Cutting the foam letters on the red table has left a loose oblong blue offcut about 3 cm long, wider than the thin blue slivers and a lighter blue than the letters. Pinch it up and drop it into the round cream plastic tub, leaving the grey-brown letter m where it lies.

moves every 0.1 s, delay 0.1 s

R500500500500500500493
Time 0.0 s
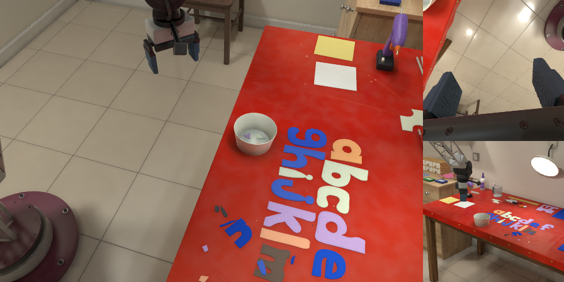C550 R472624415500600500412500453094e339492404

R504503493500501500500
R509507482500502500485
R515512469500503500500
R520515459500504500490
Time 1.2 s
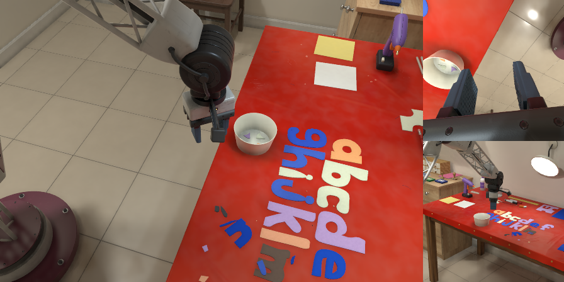C550 R495640369500600500406500465049e363505387

R524517452500504499500
R524518453500503499492
R524517452499503500500
R524518452499503500493
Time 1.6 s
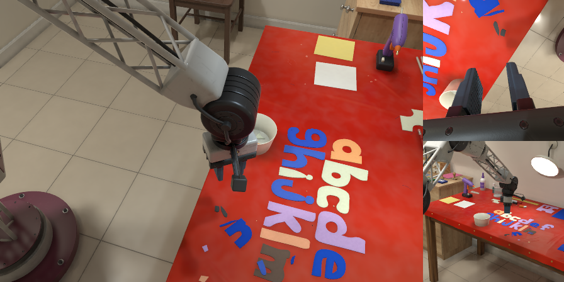C550 R506648349500600501405500470034e374514377

R524518453500504500500
R524519453500504499492
R523521455499503499500
R522525456499503500500
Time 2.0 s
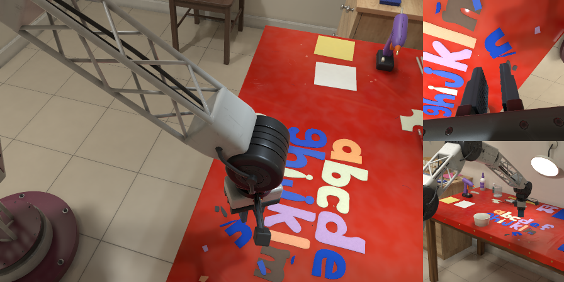C550 R516656328500600500403500475019e385525367

R519529462500503500500
R515531470500504500500
R511529481
R506526490
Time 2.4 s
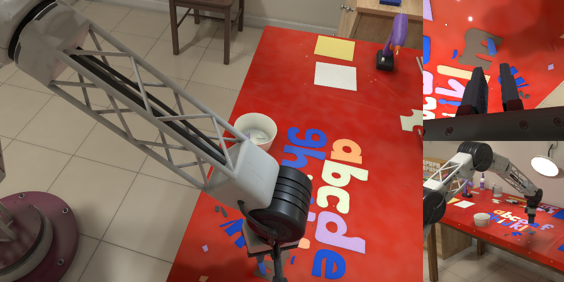C550 R523668313499600500402499480019e394538357

R502517496500500499500
hold
hold
hold
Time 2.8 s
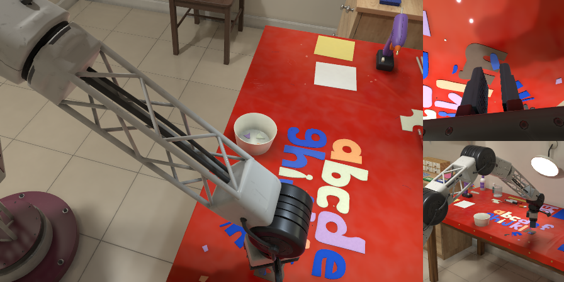C550 R524674311500600500402500480019e397543355

hold
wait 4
R501506500492499498500
R501513499485498497500
R500517500482498496500
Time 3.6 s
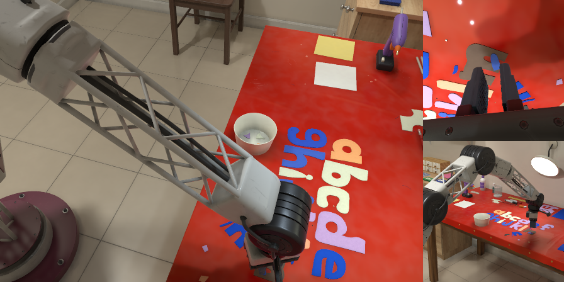C550 R524675311501600496402500480019e397542356

R499517499481498496500
R500514500481498496500
R501510500482498496500
R500510501488499497500
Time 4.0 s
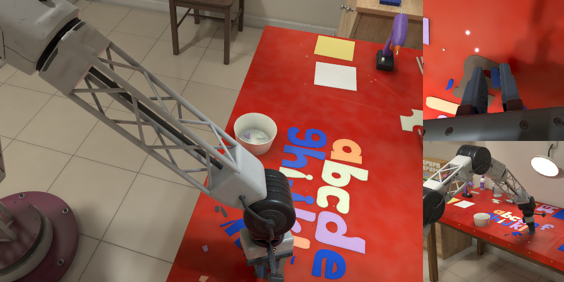C550 R524681311507595470403500477019e398543361

R499512501
R500507500
hold
hold
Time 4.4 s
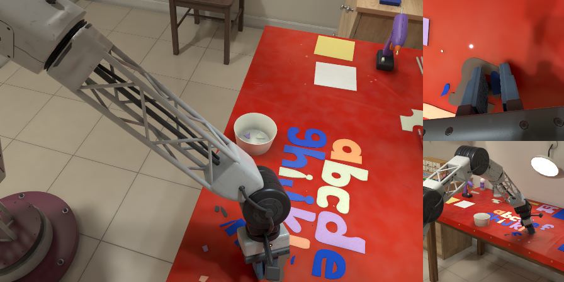C550 R524684311510591460403500476019e399544364

R499504500
hold
hold
hold
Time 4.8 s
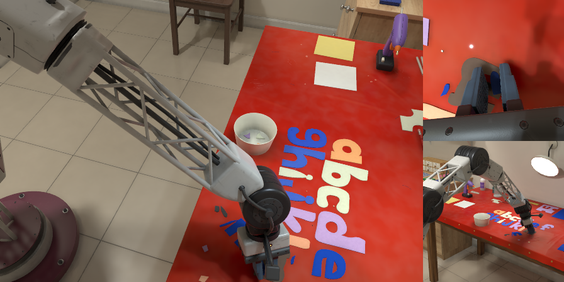C550 R524684311510591460403500476019e399544364

R500504500500500501497
hold
hold
R499504500500500500497
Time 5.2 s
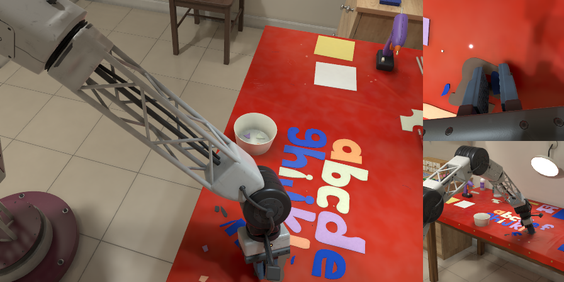C550 R525684311510591460403500476016e399544364

hold
R498504499500500501497
hold
hold
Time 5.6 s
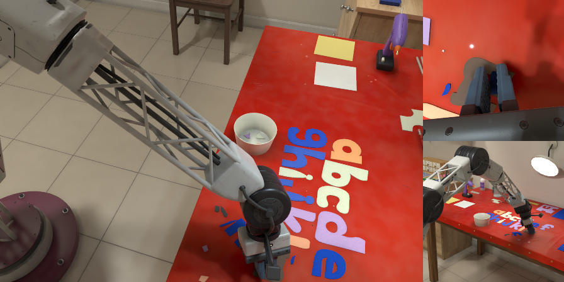C550 R525684311510591460403500476013e399544364

R498494500500500501496
R498484500500500501509
R500473504
R500471507
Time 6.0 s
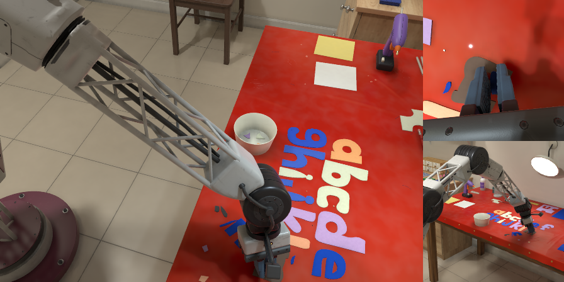C550 R524681311509591460403499476012e398543364

R501479505
R500493501500500500500
R500500500
hold
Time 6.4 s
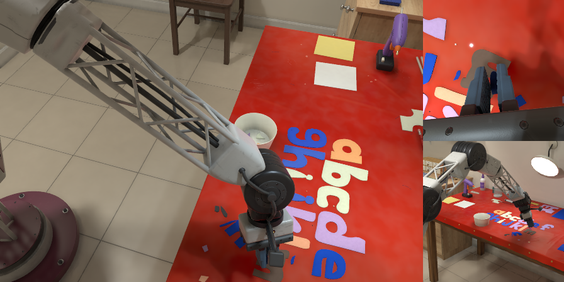C550 R524673313509591460403499476012e395539366

hold
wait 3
R500500499
hold
hold
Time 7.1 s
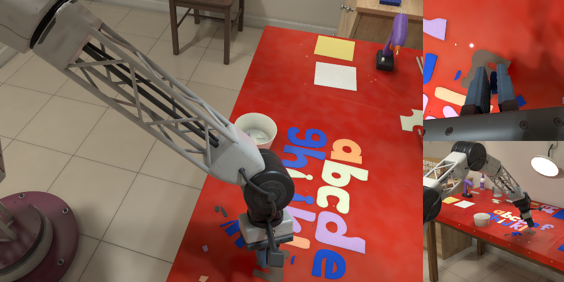C550 R524673313509591460403499476013e395538366

hold
R500495512503500501500
R500489525506500501500
R501483539507500501500
R501482548507500502500
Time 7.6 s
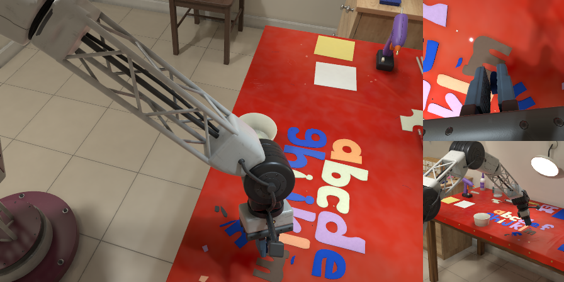C550 R524670320509593465403500476013e394537367

R501483553507500502500
R500487554507500502500
R500489555507500502500
R501491555507500502500
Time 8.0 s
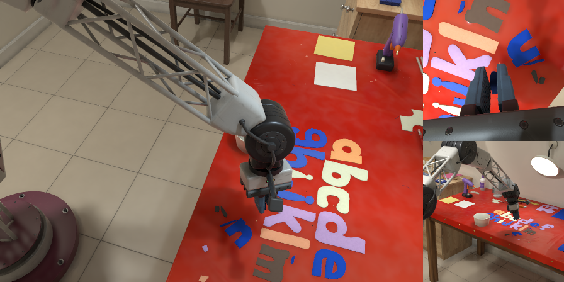C550 R525663342506597475403500476013e392531376

R501495556507500502500
R501498557507500502500
R501501556508500502500
R501503556508500502500
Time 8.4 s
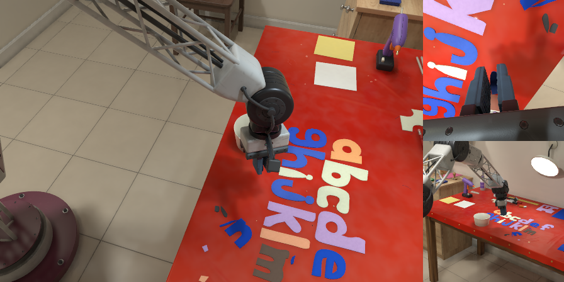C550 R525661367504599484403500476013e391529386

R501505556507500502500
R501506555507500501500
R501508550507500501500
R500509542507500501500
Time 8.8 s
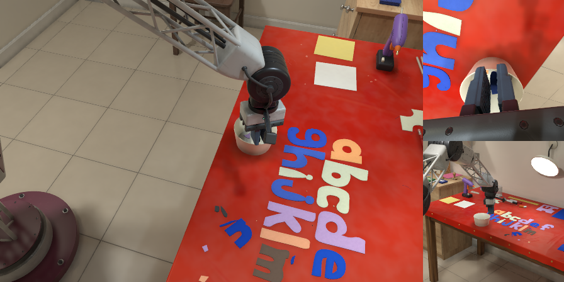C550 R526663390501600495403500476013e392530395

R500509533
R501508523502500501500
R501505513
hold
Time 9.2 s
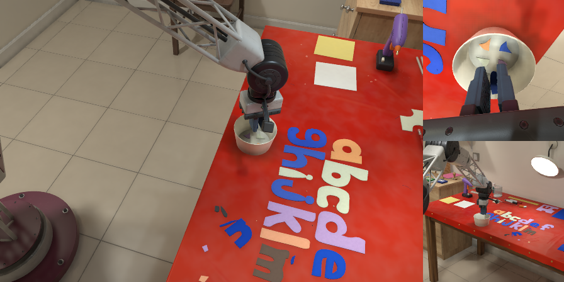C550 R526667403500600500403500476013e394532400

hold
hold
R499512500
R500524500e510507500
R500528500
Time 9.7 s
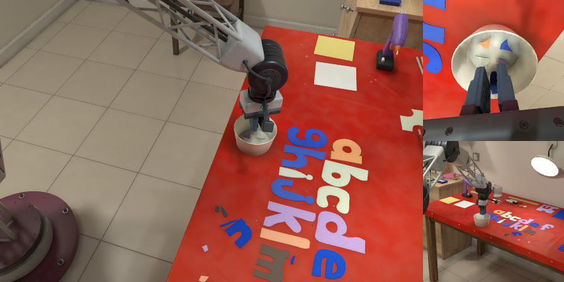C550 R526669404500600500403500476013e395533401

R500522500500500499521
R500513500
hold
hold
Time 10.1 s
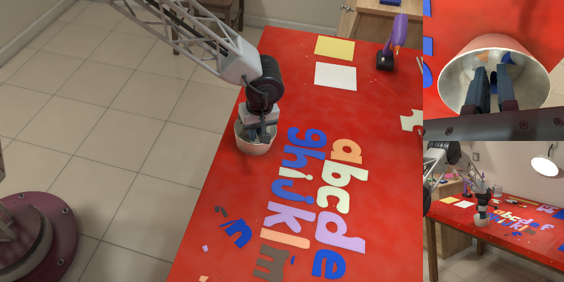C550 R526678404500600500403500476013e399537401

hold
hold
R500498500
R500486500
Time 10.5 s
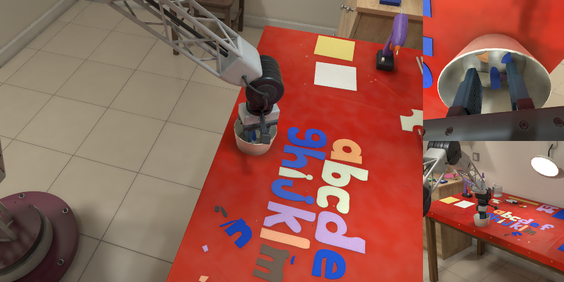C550 R526678404501600500403501476034e399536401

R500471500500500500540
R500456500500500500540
R500449500500500500540
R500448500500500500532
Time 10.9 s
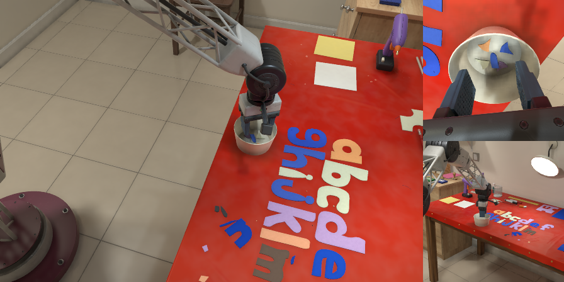C550 R526667404501600500403501476062e395531401

R500458500
R500475500
hold
hold
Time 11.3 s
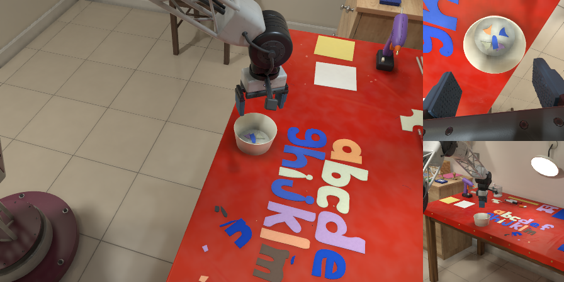C550 R526649404501600500403501476094e388524401

R500500500
hold
hold
hold
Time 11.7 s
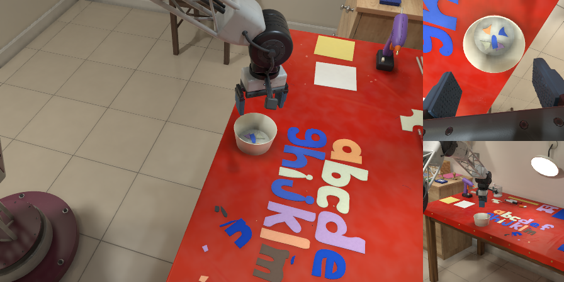C550 R526650404501600500403501476094e388524401

hold
hold
hold
hold
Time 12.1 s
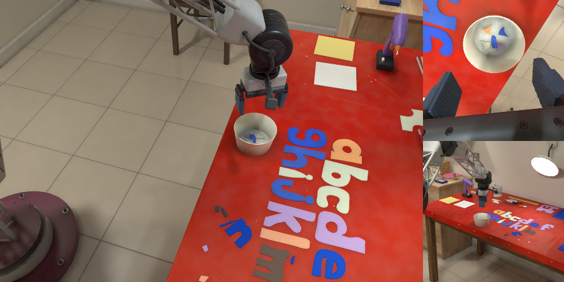C550 R526650404501600500403501476094e388524401

hold
hold
hold
hold
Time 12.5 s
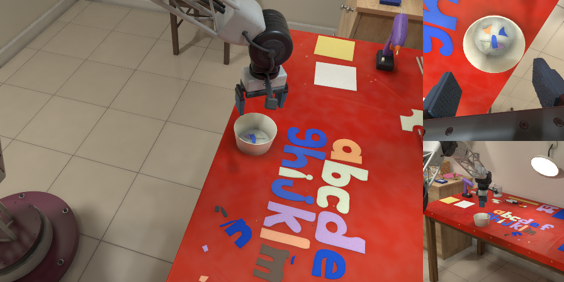C550 R526650404501600500403501476094e388524401

hold
hold
hold
hold
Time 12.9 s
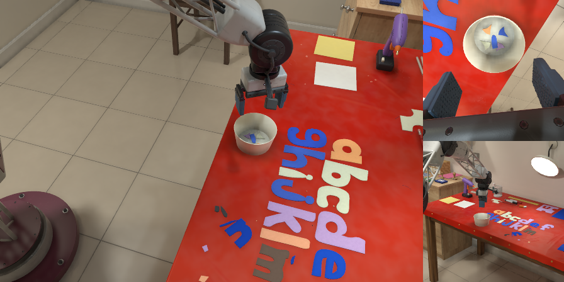C550 R526650404501600500403501476094e388524401

hold
hold
hold
hold
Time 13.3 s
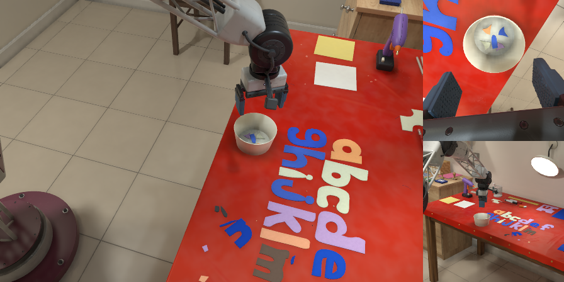C550 R526650404501600500403501476094e388524401

done
